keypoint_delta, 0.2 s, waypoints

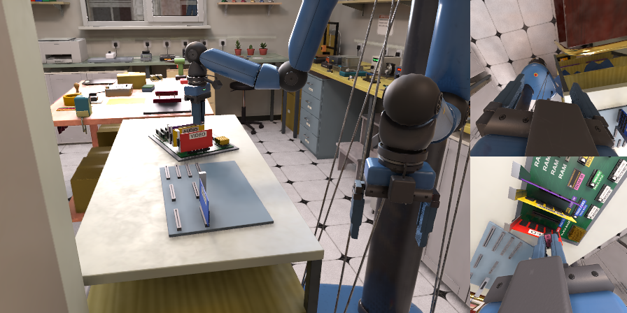R -127 351 1246, 0 100 0, 45 0 89, 14. L 253 343 526, -1 100 -1, -98 -1 21, 94. Base. Camera 477, 0 37 93, 100 0 0

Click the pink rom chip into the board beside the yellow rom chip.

R486500534503501513495501485 L500500500 B500500500
